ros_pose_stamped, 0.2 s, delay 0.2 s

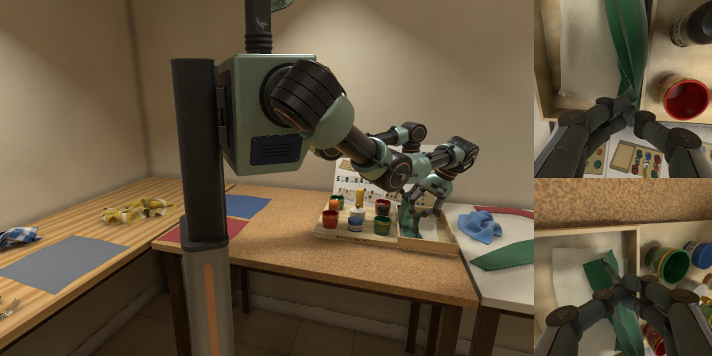R 570 2 107, -27 28 -92, -75 54 39, 0, tips 0 -5 144, 12 7 145, -12 5 146. L 660 161 114, 3 1 -100, -81 58 -2, 0, tips 0 9 145, 12 -1 147, -12 -2 146. Base. Camera -147 -764 510, 26 93 -28, 96 -28 -2
right_pose: {position: {x: 0.5696, y: 0.0019, z: 0.1066}, orientation: {x: 0.442, y: -0.874, z: -0.192, w: 0.059}}
right_gripper: {position: 0.0000}
right_thumb: {thumb_x: 0.0000, thumb_y: -0.0054, thumb_z: 0.1439}
right_index: {index_x: 0.0115, index_y: 0.0070, index_z: 0.1454}
right_middle: {middle_x: -0.0115, middle_y: 0.0053, middle_z: 0.1457}
left_pose: {position: {x: 0.6602, y: 0.1612, z: 0.1141}, orientation: {x: -0.456, y: 0.890, z: -0.001, w: 0.017}}
left_gripper: {position: 0.0000}
left_thumb: {thumb_x: 0.0000, thumb_y: 0.0086, thumb_z: 0.1455}
left_index: {index_x: 0.0115, index_y: -0.0005, index_z: 0.1467}
left_middle: {middle_x: -0.0115, middle_y: -0.0024, middle_z: 0.1461}
base: {forward: 0.0000, left: 0.0000, turn_left: 0.000}

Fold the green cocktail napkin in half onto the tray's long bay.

right_pose: {position: {x: 0.5801, y: -0.0056, z: 0.0967}, orientation: {x: 0.442, y: -0.879, z: -0.174, w: 0.043}}
right_thumb: {thumb_x: 0.0000, thumb_y: -0.0006, thumb_z: 0.1415}
right_index: {index_x: 0.0115, index_y: 0.0034, index_z: 0.1443}
right_middle: {middle_x: -0.0115, middle_y: 0.0020, middle_z: 0.1436}
left_pose: {position: {x: 0.6746, y: 0.1503, z: 0.1038}, orientation: {x: -0.456, y: 0.889, z: -0.024, w: 0.040}}
left_thumb: {thumb_x: 0.0000, thumb_y: 0.0004, thumb_z: 0.1419}
left_index: {index_x: 0.0115, index_y: 0.0062, index_z: 0.1434}
left_middle: {middle_x: -0.0115, middle_y: 0.0030, middle_z: 0.1435}
base: {forward: -0.0001, left: -0.0002, turn_left: 0.000}
